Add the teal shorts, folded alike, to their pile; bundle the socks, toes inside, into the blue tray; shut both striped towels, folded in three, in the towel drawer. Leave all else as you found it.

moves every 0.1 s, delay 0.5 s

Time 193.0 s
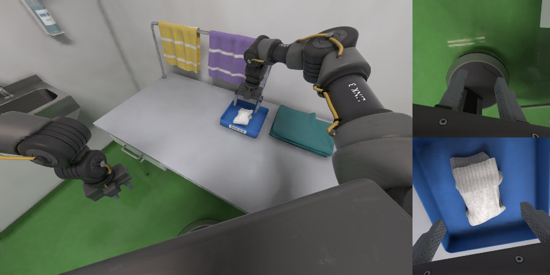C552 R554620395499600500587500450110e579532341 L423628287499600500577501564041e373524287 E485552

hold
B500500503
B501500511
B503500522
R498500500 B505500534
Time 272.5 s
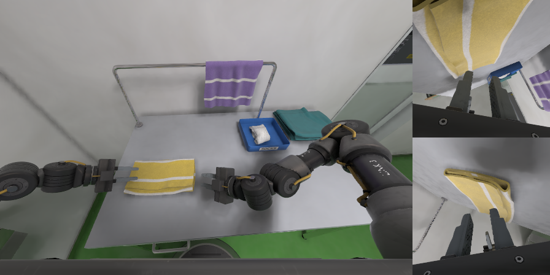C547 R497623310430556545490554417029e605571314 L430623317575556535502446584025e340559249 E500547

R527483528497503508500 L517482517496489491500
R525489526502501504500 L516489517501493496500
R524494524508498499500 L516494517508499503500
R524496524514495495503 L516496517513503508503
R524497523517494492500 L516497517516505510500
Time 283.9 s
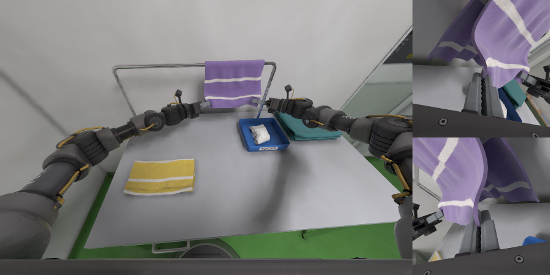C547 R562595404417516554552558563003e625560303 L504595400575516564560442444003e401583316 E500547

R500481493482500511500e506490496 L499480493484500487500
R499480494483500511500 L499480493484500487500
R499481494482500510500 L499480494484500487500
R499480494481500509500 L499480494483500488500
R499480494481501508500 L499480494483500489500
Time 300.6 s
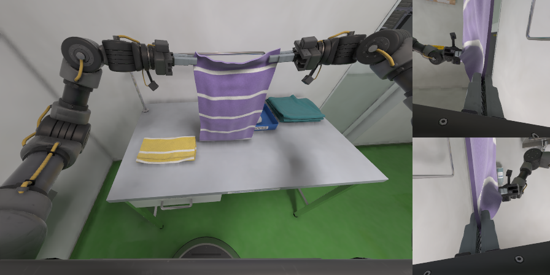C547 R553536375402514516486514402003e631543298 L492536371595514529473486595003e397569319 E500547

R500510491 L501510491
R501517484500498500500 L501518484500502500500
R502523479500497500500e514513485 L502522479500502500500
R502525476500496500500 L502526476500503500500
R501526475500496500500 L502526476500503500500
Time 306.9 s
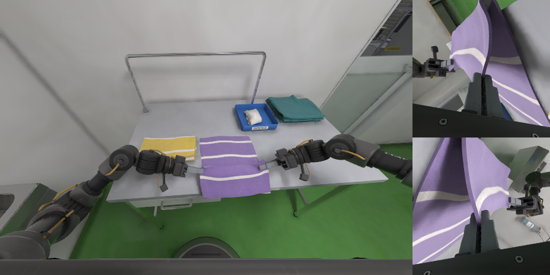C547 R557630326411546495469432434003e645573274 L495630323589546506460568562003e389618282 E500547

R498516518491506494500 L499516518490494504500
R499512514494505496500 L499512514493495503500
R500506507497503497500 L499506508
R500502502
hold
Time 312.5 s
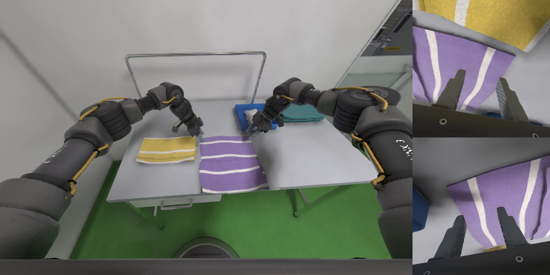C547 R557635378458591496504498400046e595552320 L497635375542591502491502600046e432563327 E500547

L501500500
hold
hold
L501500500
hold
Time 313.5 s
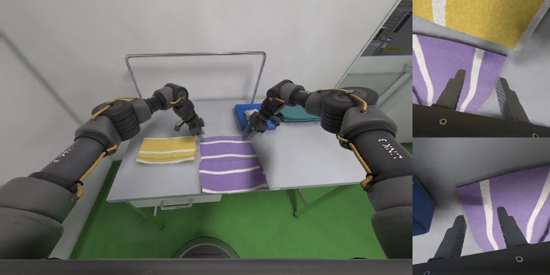C547 R557637380460592497506500400046e593552322 L497637378540591502493501600046e434563327 E500547

R500519500 L502518500
R500512500 L501512500
R500504500
hold
R500500499
hold
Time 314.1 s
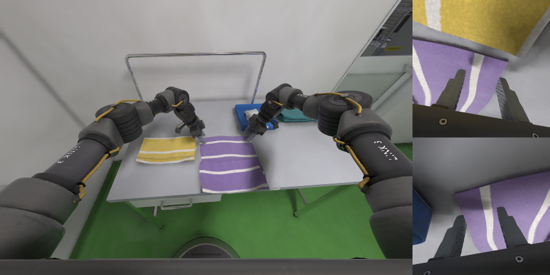C547 R556643380459591497506500400046e591557322 L498643377540591503493500600046e436567326 E500547

hold
hold
hold
L499500500
hold
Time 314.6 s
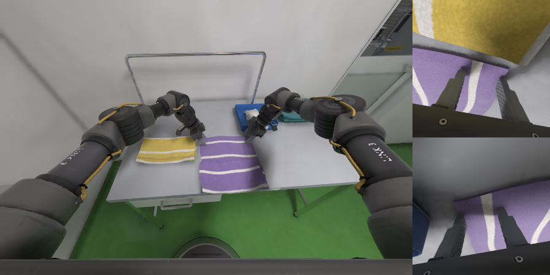C547 R556645380459591497506500400046e591558322 L498645378540591503494500600046e436568326 E500547

hold
hold
R499501500
R499502500 L501502500
R498504500 L502503500
R498504500 L502504500
R498505499 L502504500
L501504500
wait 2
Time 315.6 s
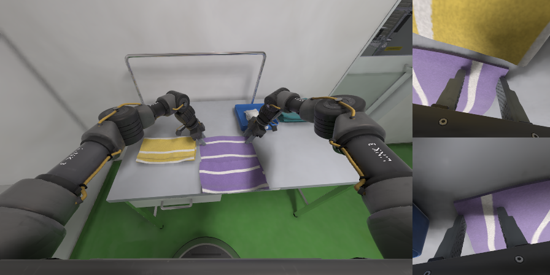C547 R556645380459591497506500400046e591558322 L498645378540591503493500600046e436568326 E500547

R499505500499500500495 L501504500500500500495
R499505499 L501504499
R499504498500500500490 L501504498499500500490
R499505497500500500490 L500504498
R500505498500500500497 L500504498500500500497
R500505497 L500505498
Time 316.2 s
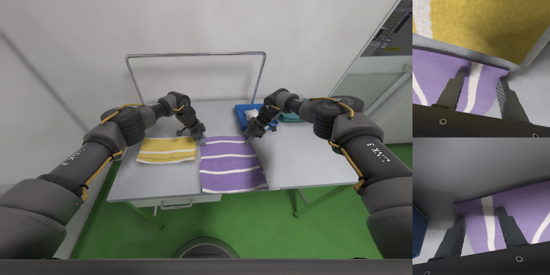C547 R556646380459591498506500400046e591559322 L499646378540591503494499600046e437568327 E500547

R500505496499500500492 L500505498500500500496
L500505497
R501505497499500500497 L500505497499500501496
R500505497 L500505497
R500505497500500499496 L500505497499500500496
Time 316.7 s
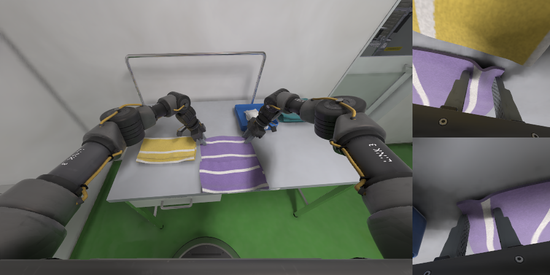C547 R555646380459591498506500400036e592558322 L499645377541591503494499600033e436569327 E500547

R500505497 L500505497
R500505497499500500496 L500506497500500500496
R500505497
R501505497499500500496 L500505497499500501496
R501505497 L500505497
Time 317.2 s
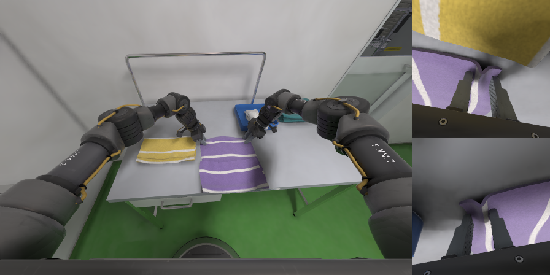C547 R555646378459591497506500400022e594558321 L499646376541591503494499600021e435569327 E500547

R501506497500500500493 L500506496499500501493
R500506495500500500493 L500506495499500500493
R500505496 L500505496
hold
R501505498
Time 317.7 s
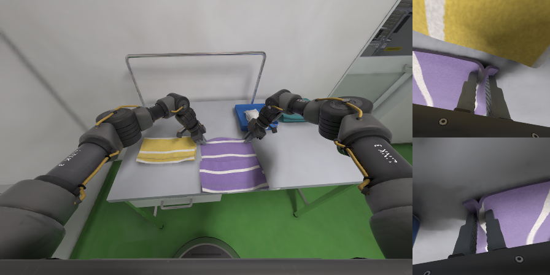C547 R556646377459591497507500400013e595558321 L499646375541591503494499600013e434569327 E500547

R501506498499500499490 L500506499
hold
hold
R501500497499500500500 L500500497500500501500
R501494495 L500494494
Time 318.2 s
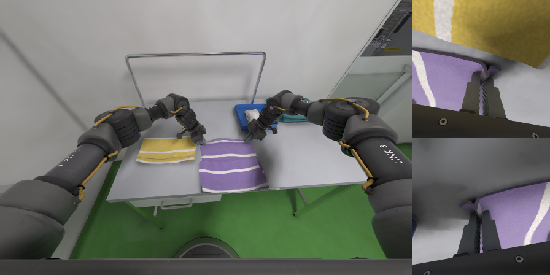C547 R556646376459591498506501400006e597558320 L499646374541591503494500600006e432570326 E500547

R501486492500500500500 L501486491501500500500
R500479489502500501500 L501479489502500499490
R501476487 L500476487503500498500
R501477486503500502500 L500478485503500498500
R502479485503500503500 L501479484504500498500
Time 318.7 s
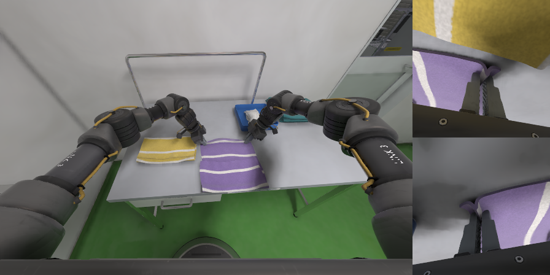C547 R556645375459591498506500400005e599557319 L499645373541591503494499600006e431570326 E500547

R502480484504499504500 L501480483504500497500
R502480483505499504500 L501480482505500497500
R501482481505499504500 L501482480506500497500
R501486480506500504500 L501485479507501497500
R501489479506500505500 L502489478507501496500
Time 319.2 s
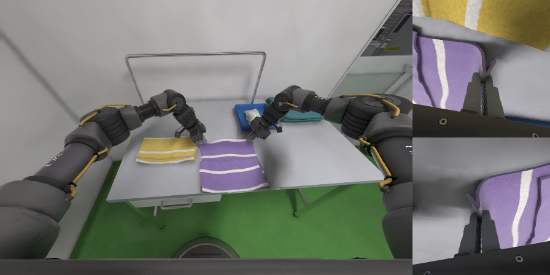C547 R556636369458591501506504400005e611552313 L499635367542590507494495600004e421568326 E500547

R502492478507499505500 L501491477508501496500
R502493477508499505500 L501493475508501497500
R502495476509499505500e527503474 L501495475509501497500
R501496475509499505500 L501496475509501497500
R501498476509498506500 L502499475510501497500
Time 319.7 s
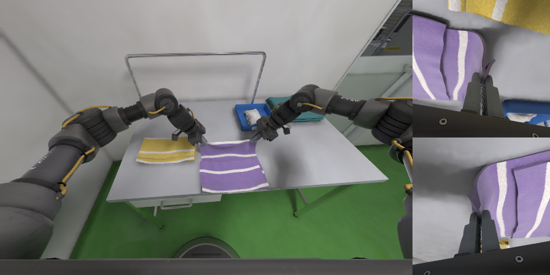C547 R557628362453588507507512401004e622551306 L500627359546588515493487599004e413569324 E500547

R502502478510498506500 L501503476510502497500
R502506478510498506500 L501507477511502496500
R502509478510498506500 L501510478511502496500e486523488
R501511479510498506500 L501512478512502496500
R501513480511498505500 L501513479512502496500
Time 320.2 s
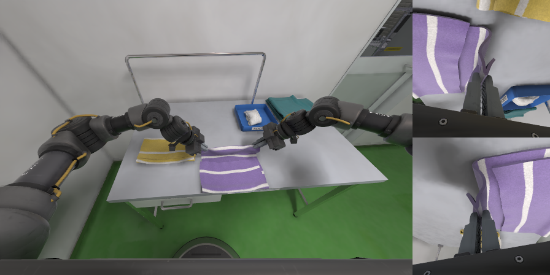C547 R557626349445581519506527404004e637555290 L500625346552581527494472596004e403575320 E500547

R501513481511498505500 L501514479511502497500
R502513481510498504500 L501514479510502497500
R502513481509498504500 L501514480510502497500
R502515482509498504500 L501516481510502497500
R501516482510498504500 L500517482510502498500
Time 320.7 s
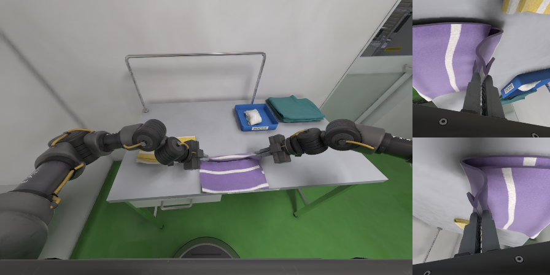C547 R558628340438573529506542409004e645559279 L501627336557573538494457590004e399582315 E500547

R502516483510499503500 L500517483510502498500
R502514486508499503500 L500514487509501498500
R501510491505499502500 L500510491507501499500
R501506496503499501500 L499505496
L500502500502500499500
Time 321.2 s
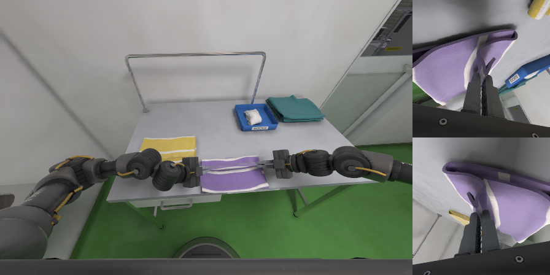C547 R558635330432562539506558419004e650566265 L501636325562562548495442581004e391606296 E500547

hold
R500499500 L500500500
hold
R500498500500500500510 L499497500500500500510
R500496501501500501505 L499494501501500500505
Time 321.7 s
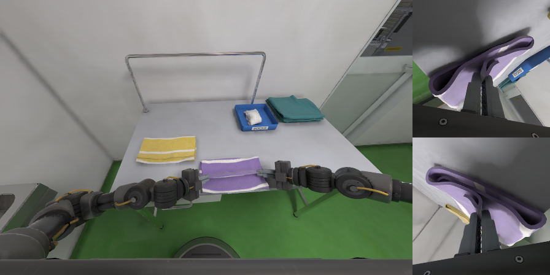C547 R559640325429556543506566425004e651569261 L501641320564556553496434575004e389619281 E500547

R499494500501500501514 L499492501501500500513
R499493498501500501500 L500492499
R500494494501500501506 L500493495500501499510
R501496489500499502500 L501496489
R501498485500498502500 L501498485500502498500
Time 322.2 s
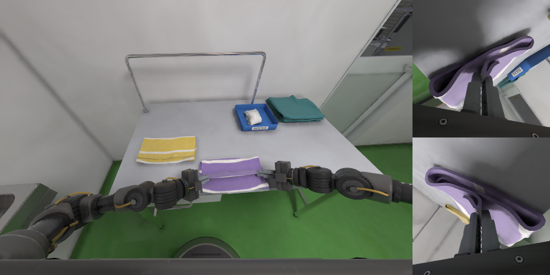C547 R559640325429555544506566425010e651569261 L501641320565555553495433574004e389619280 E500547

R502497484500498502500 L501498483500502498500
R502497483499498502500 L499497484500502498500
R502495484498499502500 L499495485499501498500
R502494486498499502503 L499494486498501498503
R502493488498499501500 L500493487498501498500
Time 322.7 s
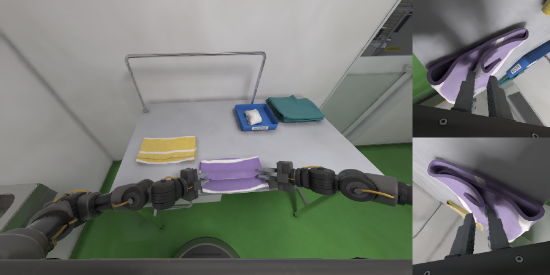C547 R559638322428553544504567426020e652568258 L501638317566554553495433574018e388619279 E500547

R503492490497498501504 L499492489497502498500
R504492492495498501500 L499491490496502498500
R505490493494499501500 L498490492495501498503
R505490494494499501500 L497490492494501499500
R505488495494499501500 L495488494494501499500
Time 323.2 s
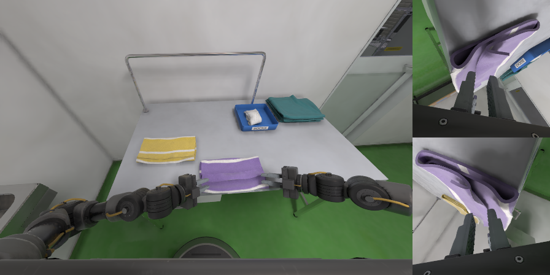C547 R560636315425552541504566425021e654565252 L501635310569552550495434575021e387621275 E500547

R505488496494499501503 L494487495494501498500
R505488497494499501500 L494489497494501498500
R504490497496499500500 L495491498495501499500
R503493498497499500500 L497494499
hold
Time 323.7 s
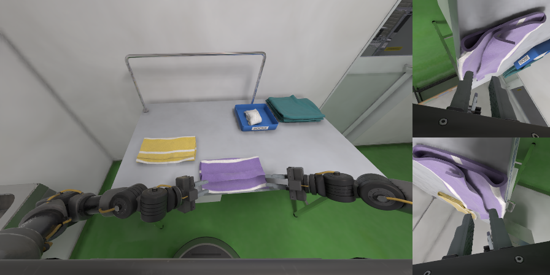C547 R562631311423554535505559420024e656561249 L500631306571554545495440580024e384611287 E500547

hold
hold
hold
hold
R499500500
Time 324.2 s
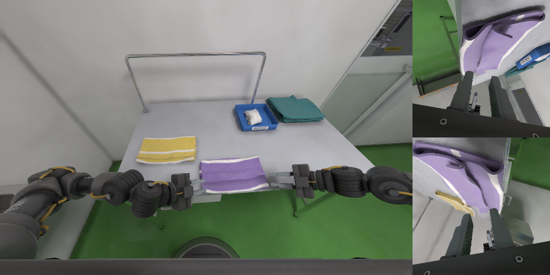C547 R564626309422555530505553415027e656559247 L497626304573556540494447584024e382600295 E500547

hold
hold
L499500500
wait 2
R498499506497501498497 L502499506496499501500
R497498513494502496494 L503499513493498503495
R496499522490503493500e493500530 L504498523489498505500
R496501526487503491491e490498539 L504501528486497507491e529425552
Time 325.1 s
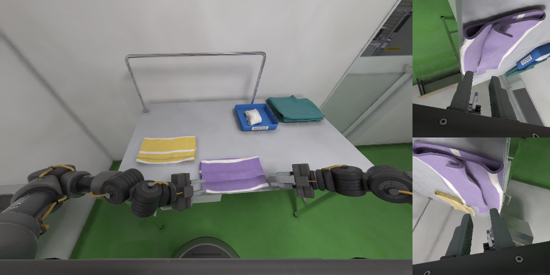C547 R564626310422555530505553415027e656559247 L497626304573556540495446584024e382600296 E500547

R494500528486503490500 L504501531484496508500
R494500527486503490497 L503502529483496508500
R493502527486503489500 L504502528483497508500
R492503528486503489500 L504503528484497508497
R490508529486502489500 L505507529484498509500
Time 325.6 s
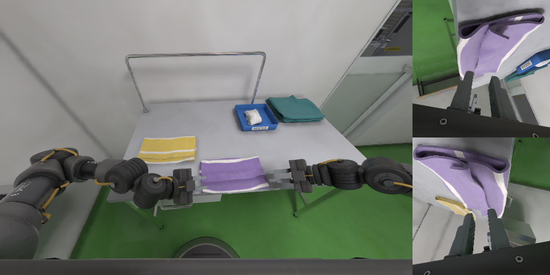C547 R563626315427563526506544411017e654559257 L499626310570562535495455589015e390579312 E500547

R490512529486502488500 L505512529484499509500
R491518526486501488500 L505518526484499509500
R492521521487501489500 L503521521485499509500
R495524512490501491500e470501532 L501524512489499507500e522502506
R498524505494501494500e481504518 L501524505494499504500
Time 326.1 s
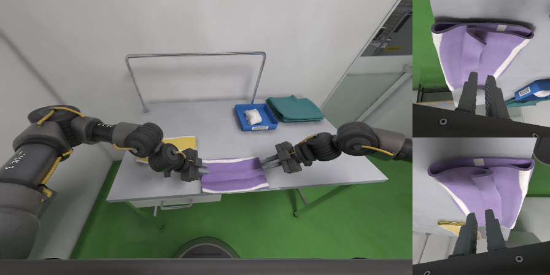C547 R560627329439579512507520402014e644557281 L501627324558579520494480598012e401559322 E500547

R500522500e491507508 L500523500497500502500
R500518499 L500518498
R500511500500500500500 L500510499
R500504500
R500500499500500500497 L500500500501500500497
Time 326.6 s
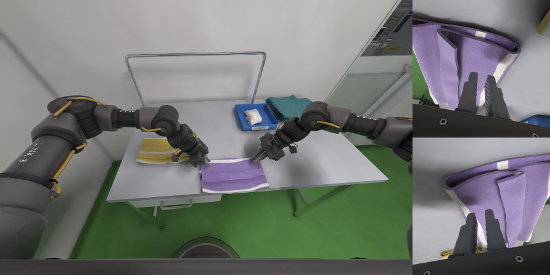C547 R556637338454588495507498400014e629557299 L503637334547588501493502600012e412559325 E500547

R500500499500500500496 L499500500501500500494
R500500500500500500508
R500500500 L500500500500500500509
hold
hold
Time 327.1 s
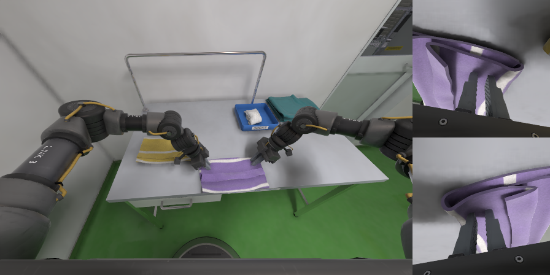C547 R556642339455589494506497400014e628559300 L503642334546589499494504600012e413562325 E500547

hold
hold
hold
L500501500
R499501500
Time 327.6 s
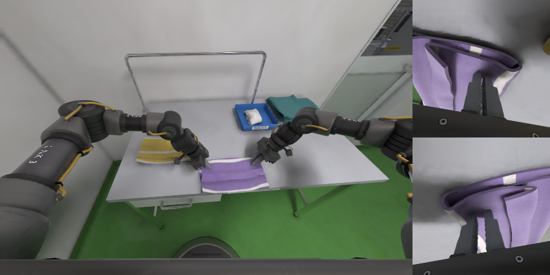C547 R556642339455589494506497400012e628559300 L503642334546589500494503600008e413562325 E500547

hold
R499501500
R499501500
R499502499
R499502498500500500508 L500500499500500500507
R500501497 L500500497
R500501496500500500512 L500500496500500500514
R500501496 L501500495
